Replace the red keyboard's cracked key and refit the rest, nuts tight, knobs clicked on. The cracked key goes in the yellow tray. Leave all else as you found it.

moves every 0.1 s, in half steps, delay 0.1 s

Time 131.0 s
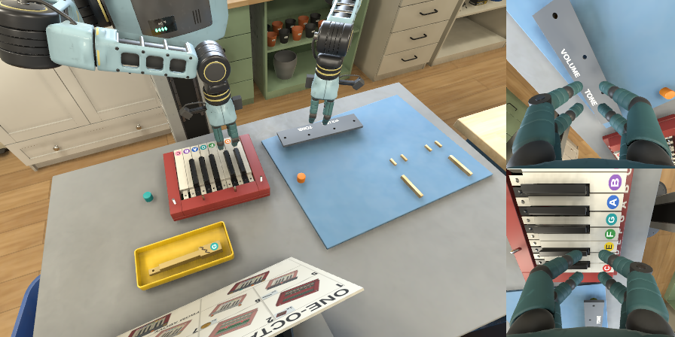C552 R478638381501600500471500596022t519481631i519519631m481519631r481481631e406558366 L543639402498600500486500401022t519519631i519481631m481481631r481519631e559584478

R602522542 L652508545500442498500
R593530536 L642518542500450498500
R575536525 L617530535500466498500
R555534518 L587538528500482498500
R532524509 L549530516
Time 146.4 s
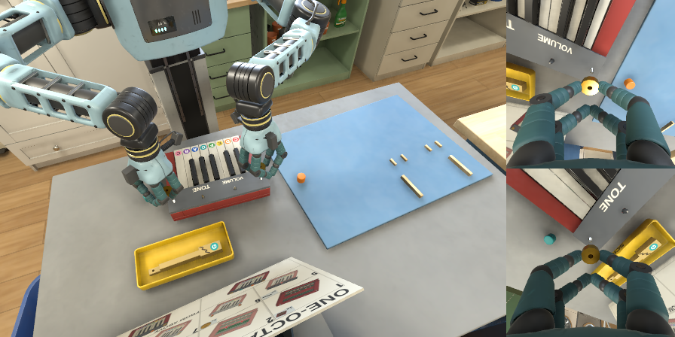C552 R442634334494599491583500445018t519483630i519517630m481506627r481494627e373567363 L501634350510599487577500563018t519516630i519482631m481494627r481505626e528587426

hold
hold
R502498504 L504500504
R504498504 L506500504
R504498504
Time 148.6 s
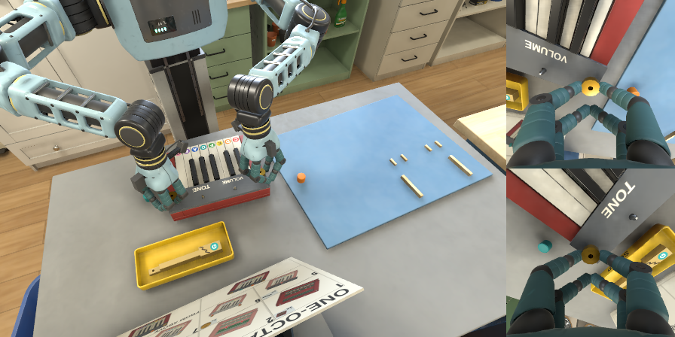C552 R443642335493599490583501444018t519483630i519517630m481506627r481494627e375570362 L500641352510599487577500563018t518517631i519483631m481494627r481505626e529590428

hold
hold
hold
L502496502
L502488502
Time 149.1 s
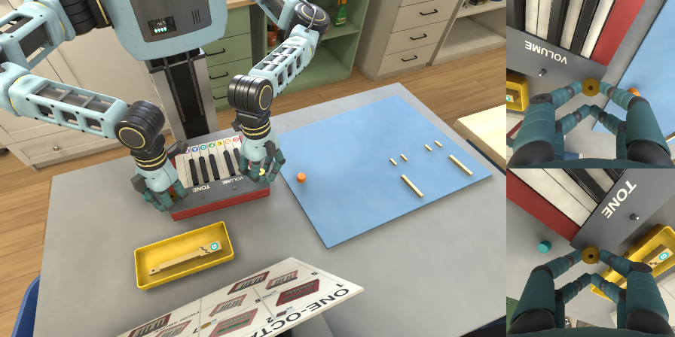C552 R443642335493599490583500444018t519483630i519517630m481506627r481494627e375570362 L500641352510599487578500563018t518517631i519483631m481494627r481505626e529590428

L504490502
L504496502t501485494i499525487
L504504504i499525488
R500498504 L502510504i499525488
Li499525488
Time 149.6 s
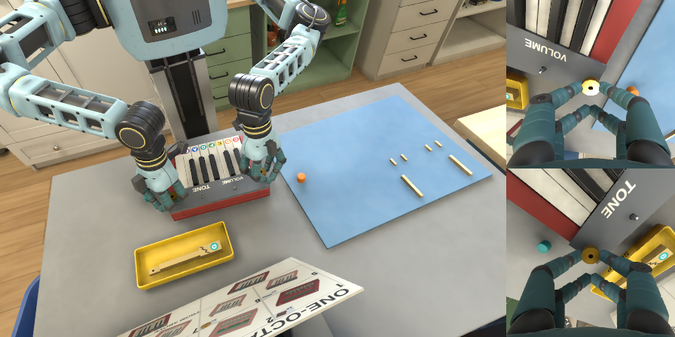C552 R443642335493599491583501444018t519483630i519517630m481506627r481494627e375570362 L501641352510599487577500563018t519517631i519483631m481494627r481505626e529590428

L500506502i499525488
Li499525488
Li499525488
Li499525488
Lt500484494i499524488
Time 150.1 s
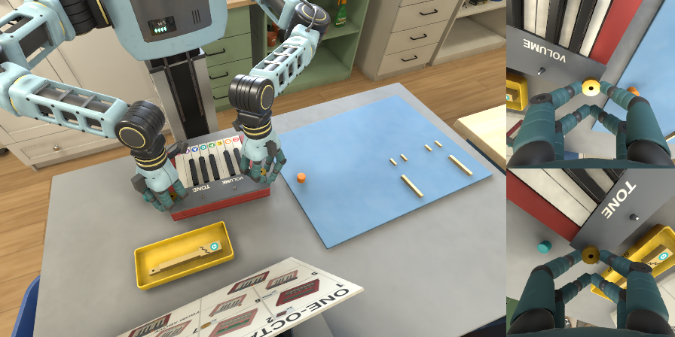C552 R443642335493599490583500444018t519483630i519518630m481506627r481494627e375570362 L501641352510599487578500563018t519517631i519483630m481494627r481505626e529590428

L500500502i499524488
L500492504i499524488
L500490504i499524488
L498494506i499524488
L498500506i499524488
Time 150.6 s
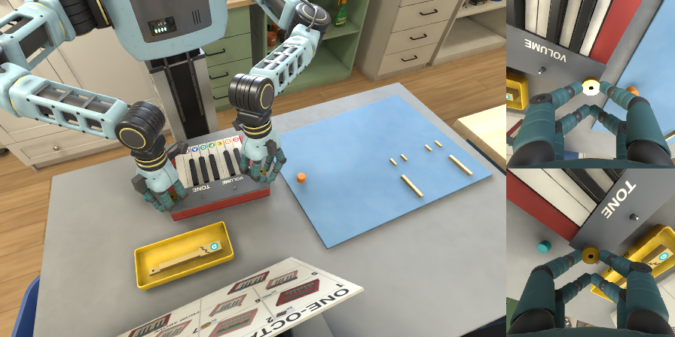C552 R443642335493599491583501444018t519483630i519518630m481506627r481494627e375570362 L501640352510599487577500563018t519517631i519483630m481494627r481505626e529590428

L498508506i499524488
L500510504i499524488
Li499524488
Li499524489
Li499524489
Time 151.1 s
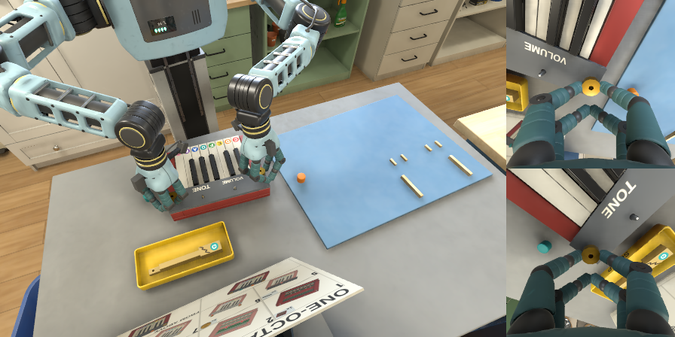C552 R443642335493599490583500444018t519483630i519518630m481506627r481494627e375570362 L500641352510599487578500563018t519517631i519483630m481494627r481505626e529590428

Li499524489
Li499524489
Li499524489
L502496500i499524489
L502490500
L500490498
L500496498
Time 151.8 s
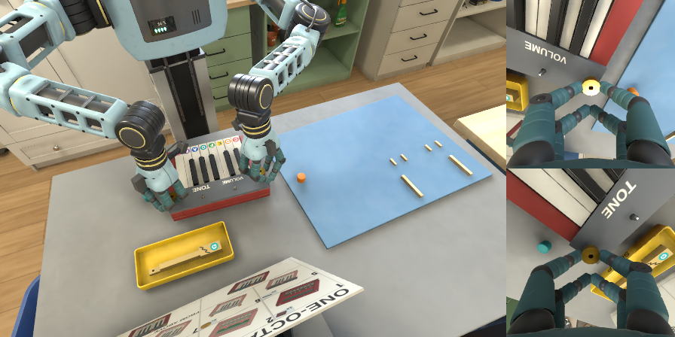C552 R443642335493599491583501444018t519483630i519518630m481506627r481494627e375570362 L501641352510599487577500563018t519517631i519483630m481494627r481505626e529590428

L500504498
L500510500
L500510502
hold
hold
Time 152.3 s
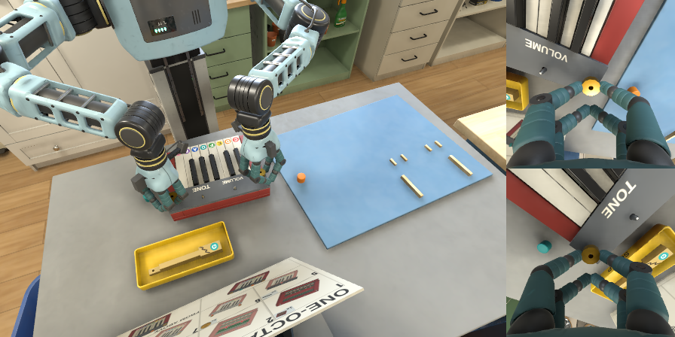C552 R443642335493599490583500444018t519483630i519518630m481506627r481494627e375570362 L501641351510599487578500563018t519517631i519483630m481494627r481505626e529590427

hold
L502496502
L502490502
L500490504
L498496506
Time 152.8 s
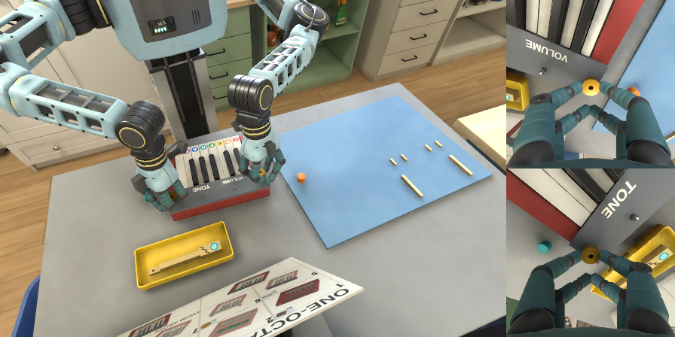C552 R443642335493599491583501444018t519483630i519518630m481506627r481494627e375570362 L501641351510599487578500563018t519517631i519483630m481494627r481505626e529590427

L496504506
L498510504
hold
L500506502
hold
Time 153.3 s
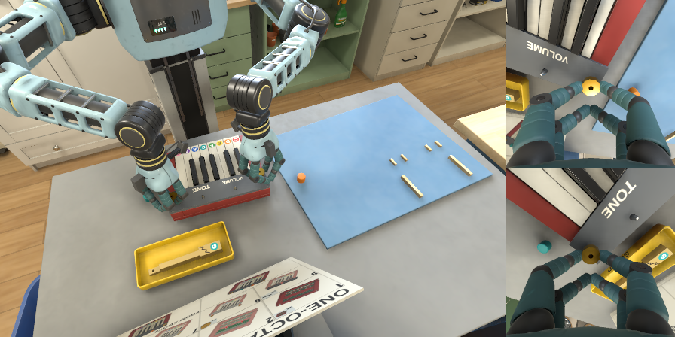C552 R443642335493599490583500444018t519483630i519518630m481506627r481494627e375570362 L500641352511599487577500563018t519517631i519483630m481494627r481505626e529590427

hold
L502496502
L502490502
L504490504
L506492506
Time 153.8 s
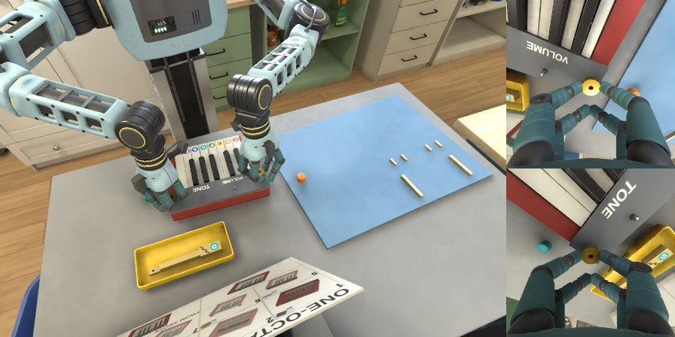C552 R443642335493599491583501444018t519483630i519518630m481506627r481494627e375570362 L500641352510599487578500563018t519517631i519483630m481494627r481505626e529590427

L506496506
L506502506
L504508504
L502512504
hold
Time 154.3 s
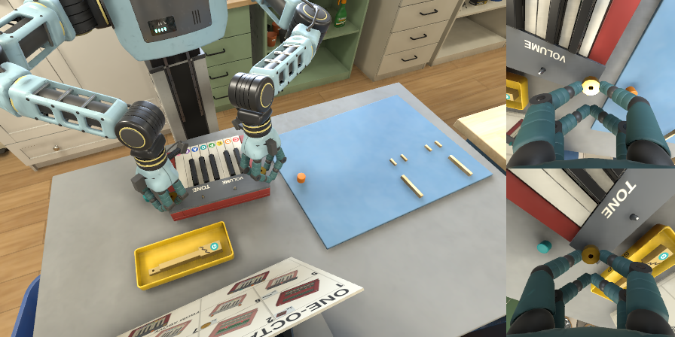C552 R443642335493599490583500444018t519483630i519518630m481506627r481494627e375570362 L501641352510599487578500563018t519517631i519483630m481494627r481505626e530590428

hold
L502506502
hold
hold
L502496502
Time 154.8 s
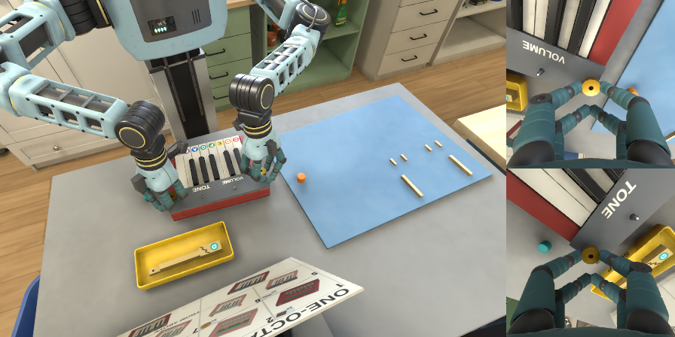C552 R443642335493599490583500444018t519483630i519518630m481506627r481494627e375570362 L501641352510599487578500563018t519517631i519483630m481494627r481505626e530590428

L500490502
L500490500
L500492498
L500496496
L500502498
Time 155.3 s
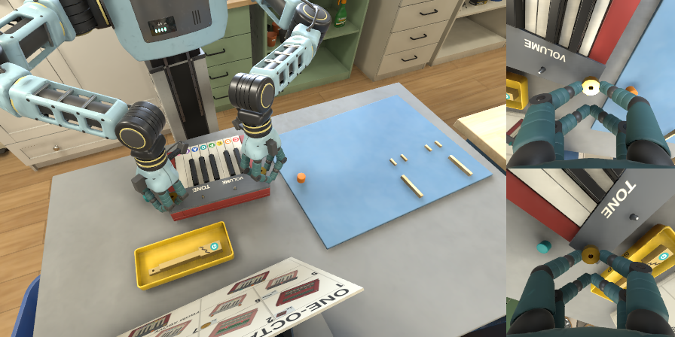C552 R443642335493599491583501444018t519483630i519518630m481506627r481494627e375570362 L501640352510599487577500563018t519517631i519483630m481494627r481505626e529590428

L500508498
L500512502
hold
hold
hold
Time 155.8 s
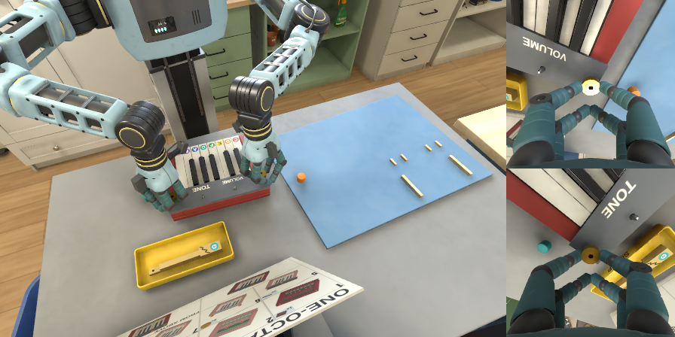C552 R443642335493599491583501444018t519483630i519518630m481506627r481494627e375570362 L501642351510599487577500563018t519517631i519483630m481494627r481505626e529590427

L502500502
hold
hold
R500502502 L500504504
R500506504500508500500e508500498 L498506504500508500500
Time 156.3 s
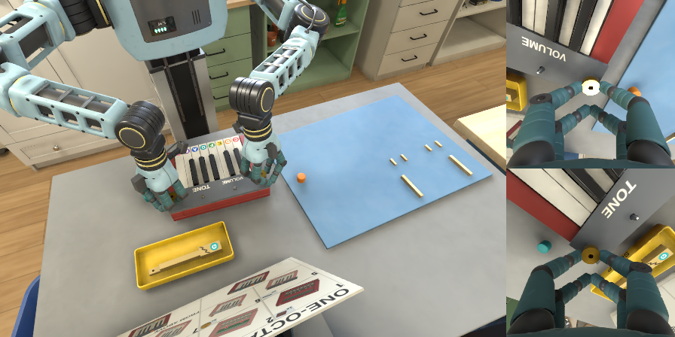C552 R443642335493599491583500444018t519483630i519518630m481506627r481494627e375570362 L501642351510599487577500563018t519517631i519483630m481494627r481505626e529591427

R496506508500548498500e508500498 L494506500500550500500
R491502514500594498500e508500498 L488502497500598500500
R491500520498630498500e510498498 L482502499500634500500
R493500524500646500500 L480502501500648500500
R497500526500650500500 L480500505500652500500
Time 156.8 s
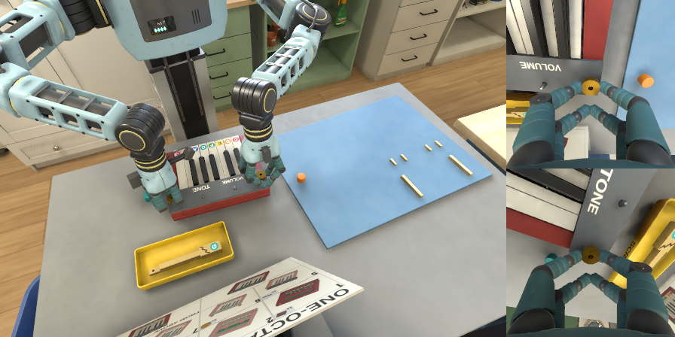C552 R441643337491599494553500415018t518483630i519518630m481506627r481494627e376570362 L499643350504599484597500525018t519517631i519483630m481494627r481505626e530590428

R501498526500652500500 L482500509500654500500
R507498524500652500500 L483500515498654502500
R509498522500652500500 L485500517498654502500
R515498521500650500500 L489500522500652502500
R517500517500650502500e502500500 L493500524500652500500
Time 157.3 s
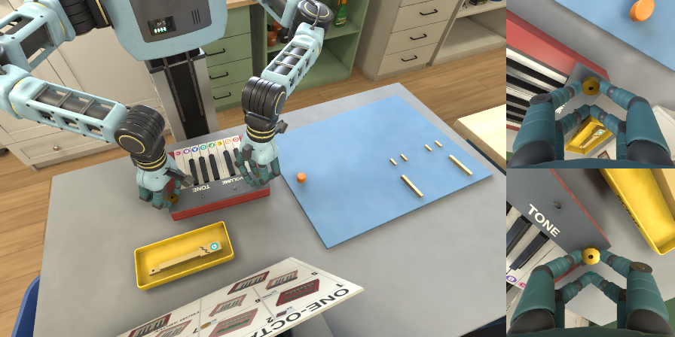C552 R441643341491599505449500414018t518483630i519518630m481506627r481494627e376571362 L495643351488599489566500425018t519517631i519483630m481494627r481505626e531589429

R519500513502650500500e500498500 L497500524500652500500
R522498509500652500500 L501500524500654500500
R522498503500652500500 L507500524500654500500
R522498499500650500500 L511500522500654500500
R520500495500650500500 L515500519500652500500
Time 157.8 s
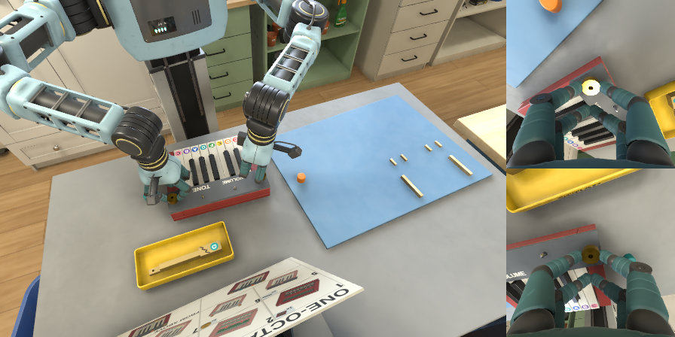C552 R446643344500599511400500505018t519483630i519518630m481506627r481494627e375570362 L494643356485599506462500407018t519517631i519483630m481494627r481505626e527587426

R516500491500650500500e498496500 L517500515500652500500
R515498487500652500500e494490502 L520500511500652500500
R511498484500652500500e496488502 L522500507500652500500
R505498482500652500500e496490502 L522500503500652500500
R501498482500650500500e502492500 L520500499500654498500
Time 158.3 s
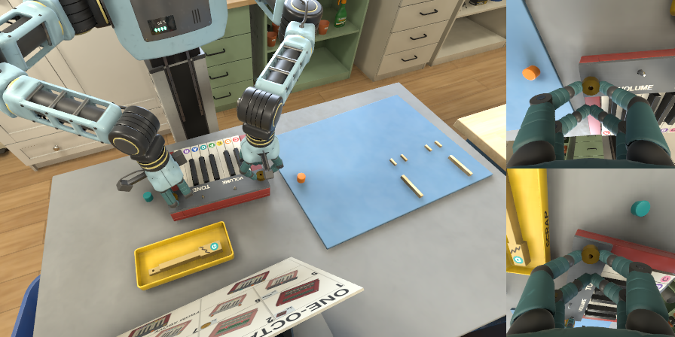C552 R450643341510599505458500591018t519483630i519517630m481506627r481494627e374569363 L498643359498599516400500492018t519517631i519483630m481494627r481505626e523584423

R497498482500650500500e502492500 L518500493500654498500
R493498484500650500500e504490500 L516500491500654498500
R489498485500652500500e506488500 L513500487500652500500
R484498489500652500500 L509500484500652500500
R480498493500652500500 L505500484500652500500
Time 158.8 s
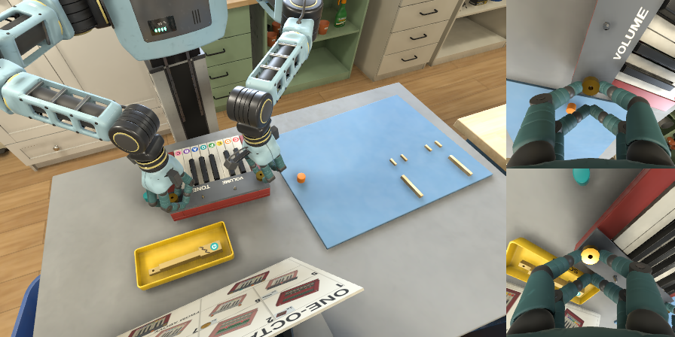C552 R449643336509599494561499579018t518483630i519517630m481506627r481494627e374567363 L502643357514599508448500586018t519517631i519483630m481494627r481505626e524581423

R480498497500644500500 L501500484500644498500
R486498499500602500500 L498500490500604498500
R492498504500556500500
R498498504 L500500500500520500500
L500500502
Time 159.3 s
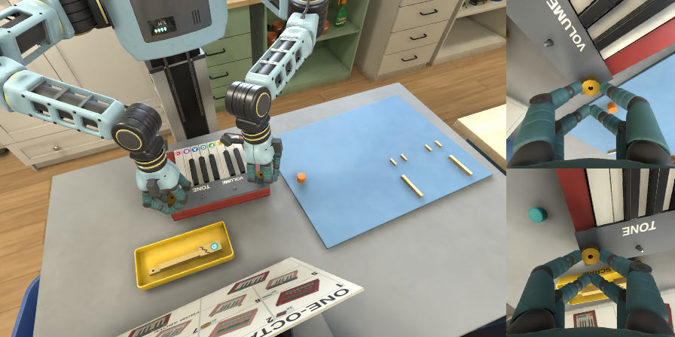C552 R445643334501599489600499504018t518483630i519517631m481506627r481494627e375566363 L502643353516599494533500594018t519517631i519483631m481494627r481505626e528579425

hold
L500500504500500500500
hold
R502498504500496502500t500508497i500488496m500494497r500506497 L500500504500498500500t500492497i500513495m500506497r500494497
R502498504500490502500t500501500i500501500m500499500r500499500 L500498504500492500500t500501500i500501500m500501500r500501500
R506496506500462500500t500498500i500502500m500502500r500498500 L502498510500462500500t500502500i500498500m500498500r500502500
R512496507500416500500t500496500i500504500m500504500r500496500e500498500 L501496516500418500500t500504500i500496500m500496500r500504500
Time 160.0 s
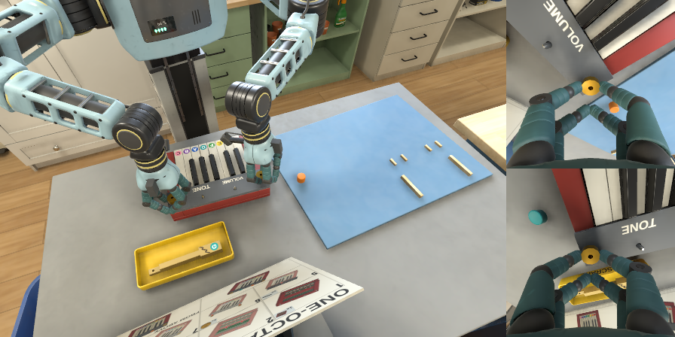C552 R445643334501599489600500503020t518482630i519518631m481506627r481494627e375566363 L502643353516599495534500594020t519518631i519482631m481493627r481505627e528579425

R518494509500378500500t500496500m500504500r500497500 L501496520500378500500t500504500i500496500m500495500r500504500
R519494513500356500500 L499496522500356500500
R517496517500350500500t500499500m500506501r500494501 L495496522500348500500t500501500m500498500
R513498521500346498500m500509503r500491503 L489498520500346500500i500501500m500495502r500507502
R507500522500346498500m500510503r500490503 L485498517500346498500i500501500m500492503r500509503
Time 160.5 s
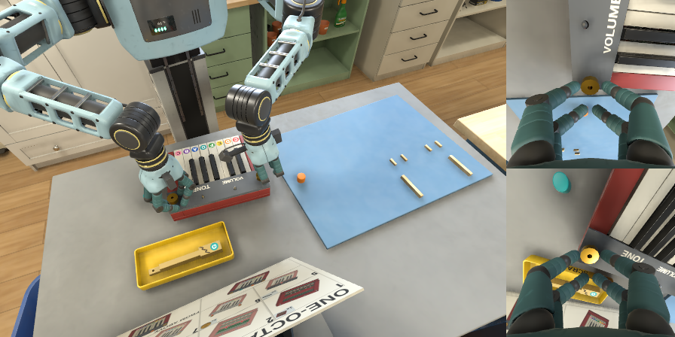C552 R449642336508599493567500574028t518478631i519522631m481511627r481489627e374567363 L502642356514599508456499590029t519523631i519478631m481488627r481510627e524580423

R503498524500346498500m500508503r500492503 L481498515500346498500i500501500m500491503r500510503
R499498524498346500500e506508498 L482498511500346498500i500499500
R497498524498346500500m500503501r500497501e508504498 L482498505498346500500i500499500m500496501r500505501
R491498522498346500500i500501500e514504497 L482500501498348500500m500497501r500503501
R487498519500346500500e514506497 L482500497500348500500
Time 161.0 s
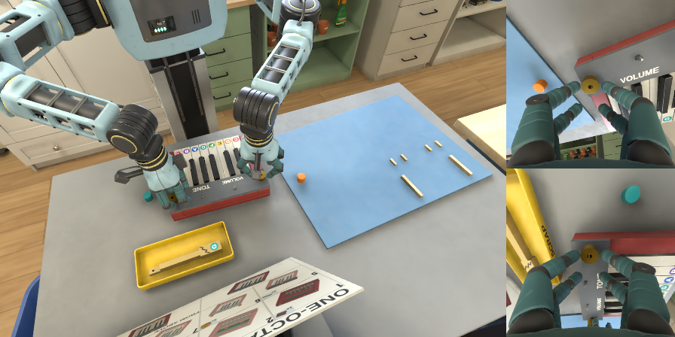C552 R449642341510599504463500593028t518478631i519522631m481521631r481479631e373569363 L498642359500599517400500499028t519522631i519478631m481480630r481520630e523583422

R483498515500346500500m500501500r500499500 L482500493500346500500
R480498511500346500500 L484498489500346502500
R480500507500346500500 L489498485500346502500e521520517
R478500503500346500500 L495498484500346502500e521520517
R480500497500346500500 L499498482500346500500
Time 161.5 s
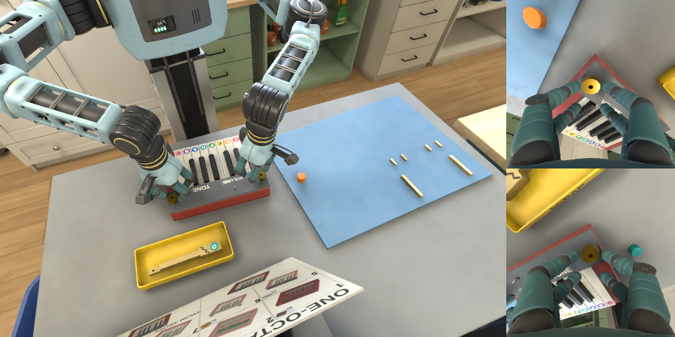C552 R446642344501599511400500508029t518478631i519523631m481522631r481478631e375570362 L494642356485599507456500410029t519522631i519478631m481478631r481522631e527586425

R480498493500346500500 L503500482500346500500
R482498489500346500500e510496498 L505498484500346500500
R487498485500346500500e510494498 L511498486500346502500
R491498482500346500500e510492498 L515498489500346502500
R495498482500346500500 L516500491500346502500
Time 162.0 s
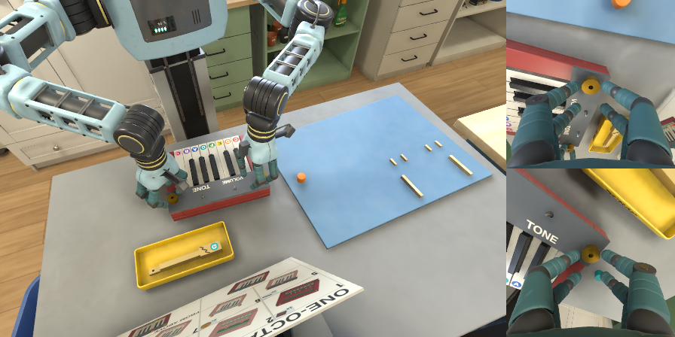C552 R442642341491599505449500414029t518478631i519523631m481522631r481478631e376570362 L495642352487599490561500421029t519522631i519477631m481478631r481522631e531588428

R501500480500346500500 L518500495500346500500
R505500482498346500500 L520502499500346500500
R509502482498346500500 L520502505500346500500
R513502487498346500500 L520502509500346500500
R512502491500372502500 L516500511498372500500
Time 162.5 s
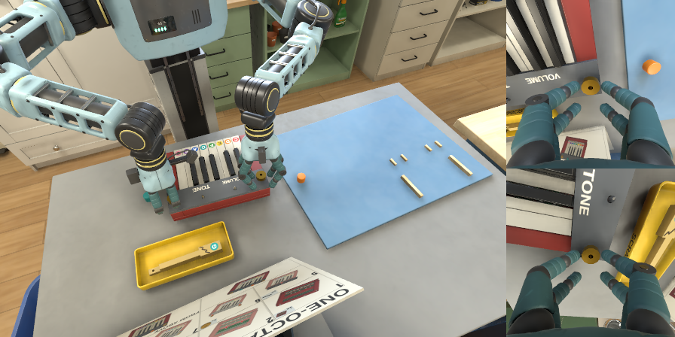C552 R442643337491599494555499416029t518478631i519523631m481522631r481478631e375570362 L499643350503599484598500520029t519522631i519477631m481478631r481522631e530589428

R510500494500420502500 L510500508498420498500
hold
L502498504500490500500
L500498502
L500498502
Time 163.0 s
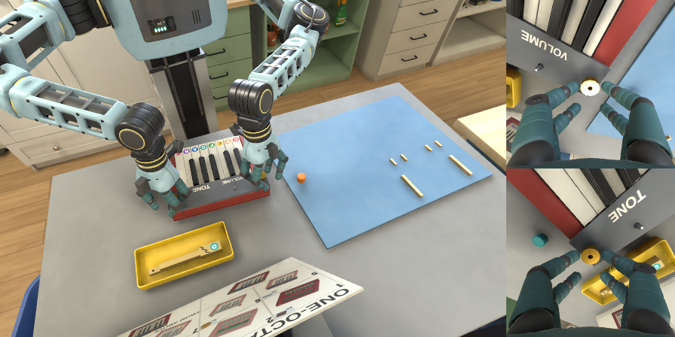C552 R444643335495599490592500460029t518478631i519523631m481522631r481478631e375570362 L501643351512599488571500570029t519522631i519477631m481478631r481522631e528590427

Rt500504500i500495500m500496500r500504500 Lt500495500i500505500m500505500r500496500
hold
Rm500496500r500504500 L500498502500502500500m500505500r500496500
R498498502500504498500t500499500i500498500m500496500r500504500 L500498502500504500500t500501500i500499500m500505500r500496500
Ri500501500m500496500r500504500 L500498502500504500500m500505500r500496500
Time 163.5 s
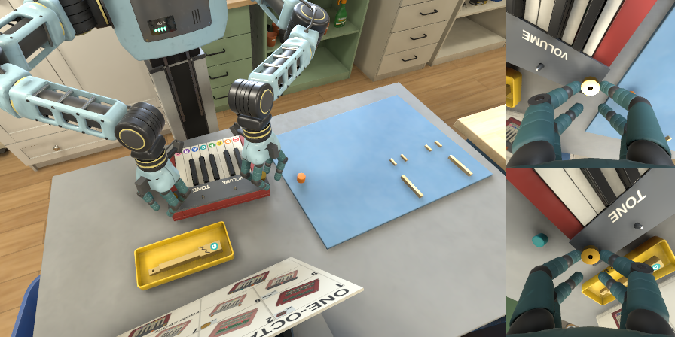C552 R444643335495599490591500460023t518480631i519520631m481519631r481481631e375570362 L501643351511599488571500570023t519519631i519480631m481482631r481519631e528590427

R498498504500508500500m500496500r500504500 L500498502500506500500r500496500
R498498504500516500500t500504499i500494498m500496498r500504498 L498498500500516500500t500495499i500507498m500504498r500496499
R494498508500556500500t500510497i500484494m500488495r500512495e510494498 L494498498500556500500t500489497i500516495m500512495r500488496
R489500512500600500500t500516494i500475489m500480490r500520490 L488498495500600500500t500483494i500524490m500520490r500481491
R487498517500634500500t500515494i500476489m500482491r500518491 L482498497500634500500t499484493i500524489m500519490r500481490
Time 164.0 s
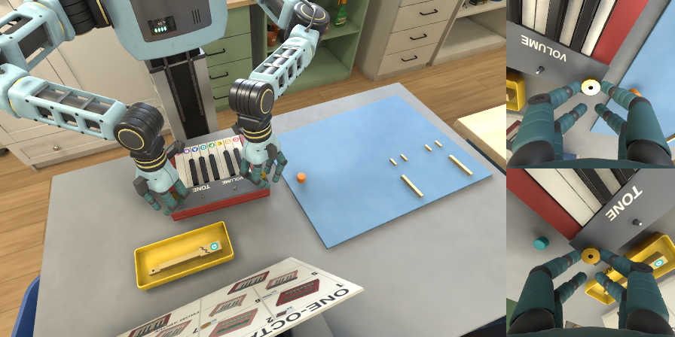C552 R443643335495599491586500449021t518481630i519518631m481513629r481488629e375570362 L501643351510599487579500561021t519519631i519481631m481489630r481513630e529589427

R489498522498648502500t500515495i500476490m500487494r500513494 L480498501500648500500t499483493i500525489
R493498524500654500500 L480498505500654500500m500513493r500487493
R497498526500654500500e510500498 L480498509500654500500
R503498526500654500500t501515494 L481498513500654502500
R507498524500654502500 L483498517500654502500
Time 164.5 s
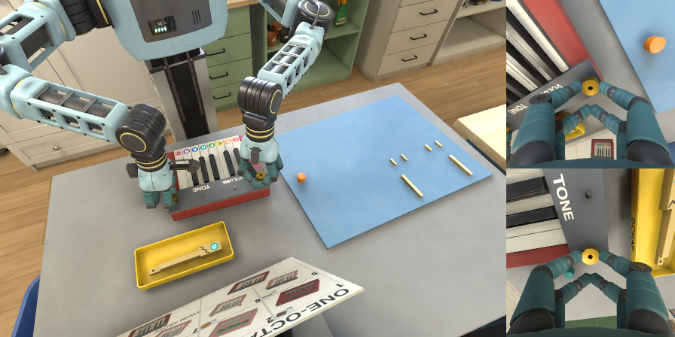C552 R441643339489599500501500400018t518483630i519517631m481506627r481494627e376570362 L497643350494599485593500464019t518517630i519482631m481495627r481506627e531588429

R511498522500654502500 L487498519500654502500
R515498519500654500500 L491498524498654500500
R517498515500654500500 L497498524498654500500
R520498511500654500500e498502500 L501498524498654500500
R522498505500654500500e498500500 L505498524500654500500
